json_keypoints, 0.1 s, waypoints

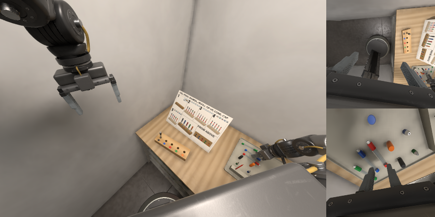R 243 -668 76, 24 3 -97, -13 99 0, 32. L 430 119 543, -8 -2 -100, 25 -97 0, 110. Base. Camera 128 -20 792, 67 -17 -72, -24 -97 0
{"right": {"points": [214.8, -672.3, 192.7, 246.7, -693.8, 76.1, 240.0, -642.5, 76.3]}, "left": {"points": [440.3, 121.5, 662.5, 446.2, 56.0, 542.9, 414.1, 181.9, 543.0]}, "base": [0.0, 0.0, 0.000]}

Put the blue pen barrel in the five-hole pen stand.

{"right": {"points": [187.4, -738.0, 168.0, 243.5, -739.4, 58.8, 220.8, -692.9, 58.8]}, "left": {"points": [440.8, 121.2, 661.9, 446.8, 55.8, 542.3, 414.6, 181.7, 542.4]}}
